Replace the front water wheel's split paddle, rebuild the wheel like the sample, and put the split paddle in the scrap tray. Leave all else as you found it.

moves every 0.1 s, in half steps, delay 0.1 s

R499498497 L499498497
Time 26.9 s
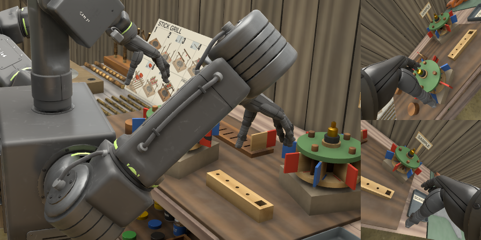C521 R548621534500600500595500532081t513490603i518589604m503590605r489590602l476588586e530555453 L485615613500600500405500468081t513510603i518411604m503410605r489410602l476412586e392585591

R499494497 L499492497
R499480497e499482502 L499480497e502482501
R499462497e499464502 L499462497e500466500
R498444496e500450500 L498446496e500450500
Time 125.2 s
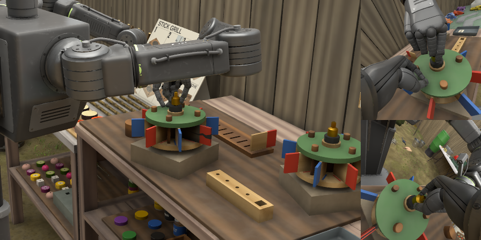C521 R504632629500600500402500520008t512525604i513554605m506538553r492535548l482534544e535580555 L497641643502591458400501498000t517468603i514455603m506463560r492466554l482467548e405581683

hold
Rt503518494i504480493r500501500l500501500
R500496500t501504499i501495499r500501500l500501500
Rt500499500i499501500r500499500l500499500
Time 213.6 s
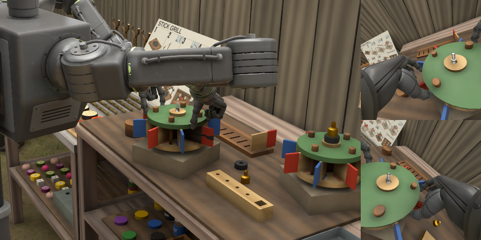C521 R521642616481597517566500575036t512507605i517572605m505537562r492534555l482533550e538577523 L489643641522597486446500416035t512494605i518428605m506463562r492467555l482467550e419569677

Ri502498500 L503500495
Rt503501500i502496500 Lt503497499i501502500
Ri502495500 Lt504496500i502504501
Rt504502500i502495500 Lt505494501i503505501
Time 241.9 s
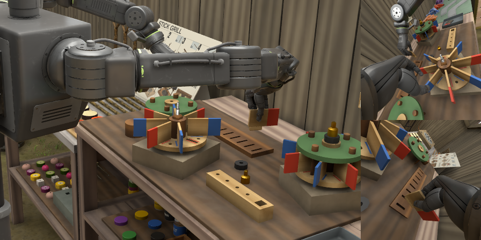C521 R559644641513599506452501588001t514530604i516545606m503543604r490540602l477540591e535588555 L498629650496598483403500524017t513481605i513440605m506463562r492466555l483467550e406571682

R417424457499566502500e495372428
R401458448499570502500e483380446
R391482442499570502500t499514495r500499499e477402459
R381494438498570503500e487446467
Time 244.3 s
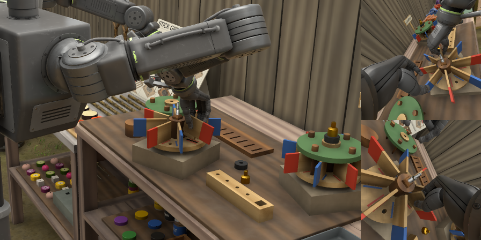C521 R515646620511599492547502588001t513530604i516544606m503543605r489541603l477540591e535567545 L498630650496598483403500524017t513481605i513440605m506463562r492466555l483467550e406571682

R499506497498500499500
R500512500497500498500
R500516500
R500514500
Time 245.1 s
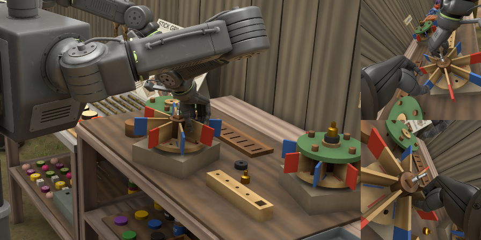C521 R515649620512599490547503588001t512530604i516544606m503543605r489541603l477540591e536569547 L497629650496598483403500524017t513481605i513440605m506463562r492466555l483467550e406571682

R499506497
Re498498508
hold
hold
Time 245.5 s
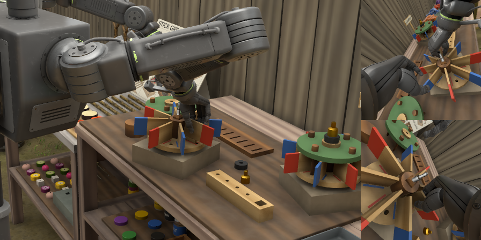C521 R515649620512599490547503588001t512530604i516544606m503543605r489541603l477540591e535569547 L497630651496598483403500524017t513481605i513440605m506463562r492466555l483467550e406571682

Rt500513495
R500502496
R500494496
R500488496
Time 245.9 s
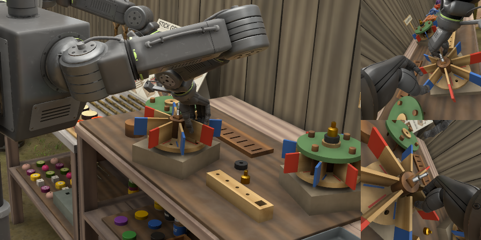C521 R515649620512599490547503588001t512530604i516544606m503543605r489541603l477540591e535568547 L497630651496598483403500524017t513481605i513440605m506463562r492466555l483467550e406571682

R499488497
hold
hold
hold
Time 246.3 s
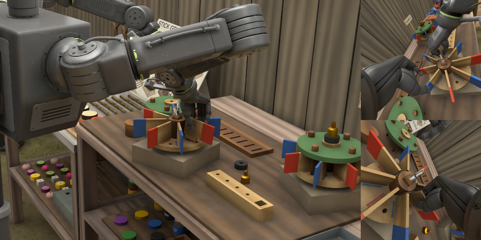C521 R516648620512599490547503588002t512530604i516544606m503543605r489541603l477540591e535567547 L498630650496598483403500524017t513481605i513440605m506463562r492466555l483467550e406570682

R498498499
R498498499499500497500
R500496500499500490500
R500496500496498484500
R500500500497498485500
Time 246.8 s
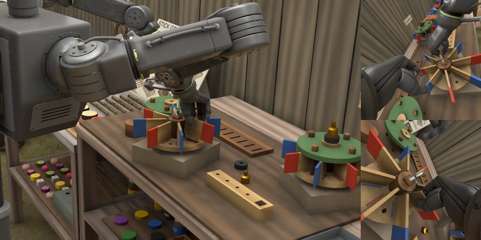C521 R516647620514598489547503588002t512530604i516544606m503543605r489541603l477540591e535567547 L498629650496598483403500524017t513481605i513440605m506463562r492466555l483467550e406570682

R498504499t501513496
R498508499
R499510497
R499510497
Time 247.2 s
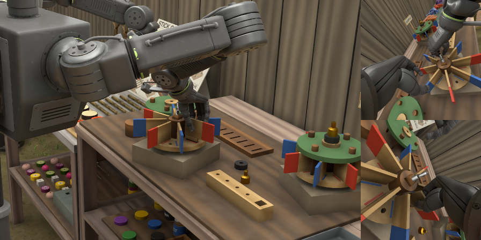C521 R516648620520597488546501589002t512530604i516544606m503543605r489541603l477540591e534567550 L498630651496598483403500524017t513481605i513440605m506463562r492466555l483467550e406570682

R499510497
hold
hold
hold
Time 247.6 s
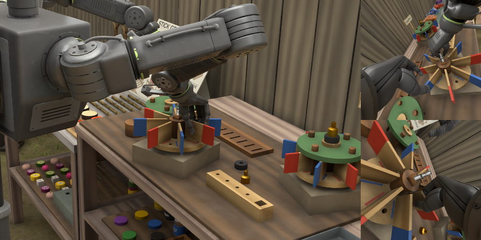C521 R516650620520597489546501589002t512530604i516544606m503543605r489541603l477540591e535568550 L498629650496598483403500524017t513481605i513440605m506463562r492466555l483467550e406570682

R498506499499500502500
R498510499
R499516497
R499518497
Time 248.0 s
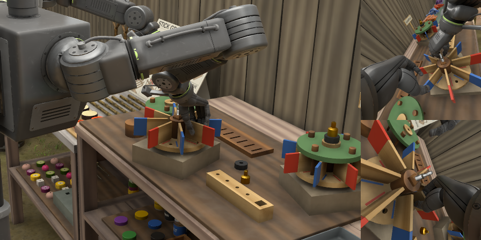C521 R516650620519597488546502589002t512530604i516544606m503543605r489541603l477540591e535569550 L498629650496598483403500524017t513481605i513440605m506463562r492466555l483467550e406570682

hold
R501510498
hold
R499504497
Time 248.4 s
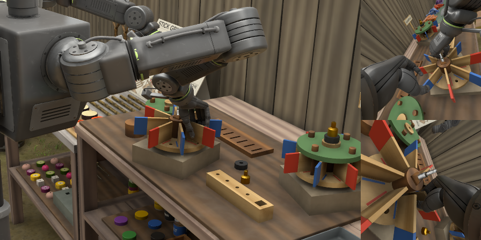C521 R516652620519597488546502589001t512530604i516544606m503543605r489541603l477540591e535570551 L497629650496598483403500524017t513481605i513440605m506463562r492466555l483467550e406570682

hold
Rt502516495i500488496m500496498
R499506497497500501500t503526488i500483492m501493496r500497499
R501510498495500504500t504530485i499480490m501492495r501496498
R501512498t504530485
R501514498
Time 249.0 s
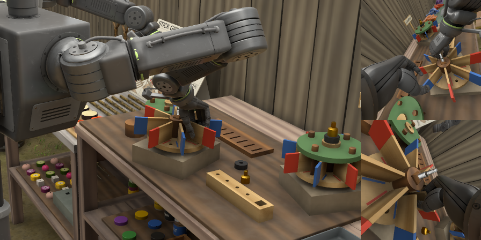C521 R516652620518597487546503589000t512530604i517544606m504542604r489541603l477540591e535570551 L497629650496598483403500524017t513481605i513440605m506463562r492466555l483467550e406570682

Ri498481491
hold
hold
hold
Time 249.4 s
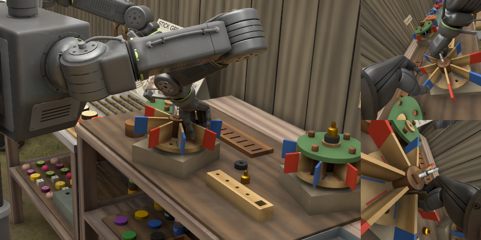C521 R517653620518598486546504589000t513531604i518544606m503542604r490541603l477540591e535571551 L497629650496598483403500524017t513481605i513440605m506463562r492466555l483467550e406571682

R499504497t503524490i498485494m500494497r500497499
R499500497t501508497i500495498m500498499r500499500
R498498499t500499500i499500500m500501500r500501500l500501500
R497494498t499499500i498501500m500502500r500502500l500502500e496488502
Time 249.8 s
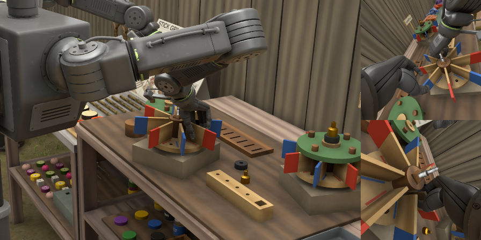C521 R517653620517598486546504589002t513529605i520544606m503542604r489541603l477540591e535571551 L498630650496598483403500524017t513481605i513440605m506463562r492466555l483467550e406571682

R498480496t499499500i499502500m500502500r500503500l500503500e496484500
R499460497t500499500i500504500m500503500r500503500l500503500e496472491
R502426497t500496500i500509500m500506501r500507500l499505500e494456478
R503408495t500490499i500519499m500512501r500515500l499515501e490444469
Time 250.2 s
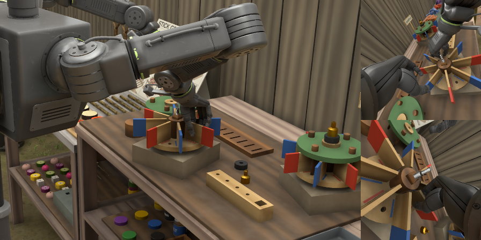C521 R517649620517597486546504589007t513526605i518545606m503545604r489544603l477543591e534568550 L498629651496598483403500524017t513481605i513440605m506463562r492466555l483467550e406570682

R503424495i500515498m500512501r500514500l499514501
R499458497t500496500i500508499l500511500
Ri500501500l501507500
Ri500498500
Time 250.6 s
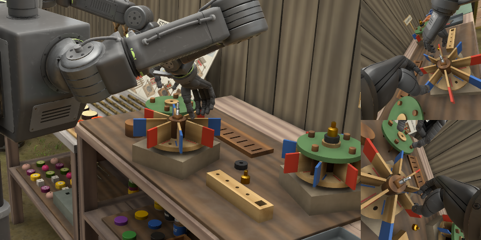C521 R517638620517598486546504589028t513519604i518560605m503558605r489559603l476559592e533560546 L497629650496598483403500524017t513481605i513440605m506463562r492466555l483467550e406571682

Rt500501500
hold
Rt499497500i499504501m500497498r500500499
Rt500488502i498514502m501486489r501490494l500497499
Rt500478500i496524500m501481475r501479480l504480490
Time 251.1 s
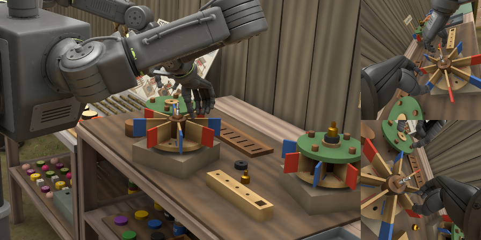C521 R517638620517597486546504589027t513519605i518560605m503558605r489559602l477561592e533560546 L498629650496598483403500524017t513481605i513440605m506463562r492466555l483467550e406571682

Rt501475498i496524497m502484467r502476464l506471474
Rt500481497i497516497m501492473r503486462l504478465
Rm501497483r501496474l502491469
Rr500500491l500499485
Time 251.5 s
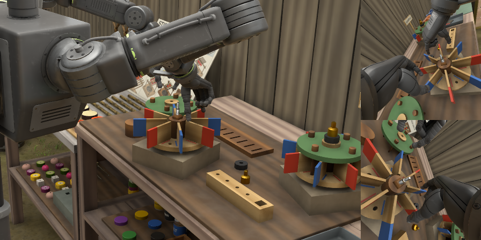C521 R517638620517597486546504589056t513494604i514586604m505538571r492533567l482533568e533560546 L498630651496598483403500524017t513481605i513440605m506463562r492466555l483467550e406571682

Rm500500496r500500498
R499500497500496500500t500508502i499498501m500500498r500500498l500501497
R500500496500476504500t500513501i499492501
R501500494501452510500t500516501i500489501
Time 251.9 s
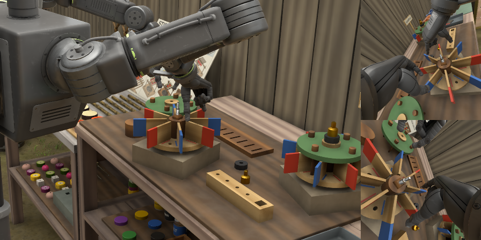C521 R517638620517597486546504589059t512491603i513588604m505537563r492533557l482532552e533560546 L498629650496598483403500524017t513481605i513440605m506463562r492466555l483467550e406571682

R501498494502434513500t500511500i500488501
R502498492504428514500t500511500i500488500e516526433
R502498492504426514500t500513500i500488500e514534439
R502498492503426515500t500513500i500489500e513538450
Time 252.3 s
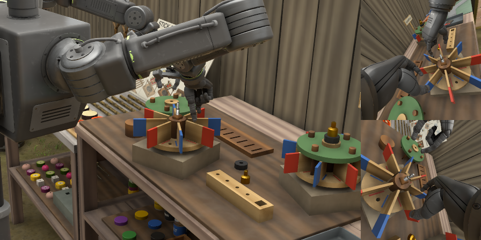C521 R517638619515599492514506599035t512507605i512574606m505536563r492534555l482533550e535562536 L498629650496598483403500524017t513481605i513440605m506463562r492466555l483467550e406571682

R503498495505426515500t500510500i500488500e509536464
R504498498505428515500t500508500i500488500
R504498498505426515500t501505499i501491499m500500499
R502498497504426514500t500500499i500498500m500501500
